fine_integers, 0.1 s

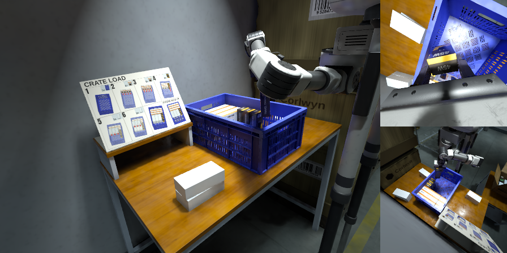R 500 72 1089, -10 -19 -98, -59 80 -9, 57. Base. Camera -34 890 1327, 75 -54 -39, -61 -79 -9
49963,7210,108927,9117,-28325,2238,5734,0,0,0

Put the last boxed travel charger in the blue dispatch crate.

49960,7225,104824,5132,-29498,2757,5352,1,18,1
